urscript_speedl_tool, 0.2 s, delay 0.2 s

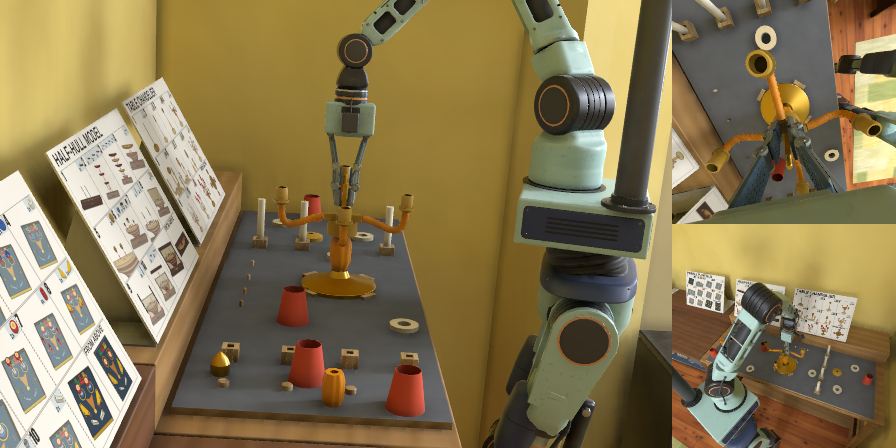R 43 423 1823, 0 100 -7, 100 1 0, 13. Base. Camera 1418, 2 26 97, 100 -6 0

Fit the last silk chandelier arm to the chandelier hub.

speedl(in_tool([0.000, 0.000, 0.000, 0.00, 0.00, 0.00]), a=5)
rq_move(242)
set_base([0.000, 0.000, 0.00])
